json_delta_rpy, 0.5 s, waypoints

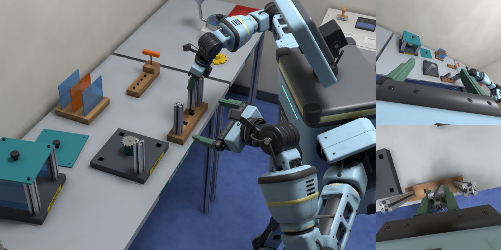R 329 -492 173, 27 -15 -95, -50 -87 -1, 30. L 378 196 530, 61 -74 -29, -63 -68 39, 110. Base. Camera 578 1206 1325, -11 -78 -62, -99 11 3

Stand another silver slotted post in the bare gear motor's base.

{"right": {"position": {"x": 63.0, "y": 23.0, "z": 60.0}, "rotation": {"roll": -0.4, "pitch": -0.2, "yaw": 0.5}, "grip": 0.00}, "left": {"position": {"x": -0.5, "y": 0.4, "z": 0.3}, "rotation": {"roll": -0.1, "pitch": 0.0, "yaw": -0.2}}, "base": {"forward": -0.1, "left": -0.1, "turn_left": 0.0}}
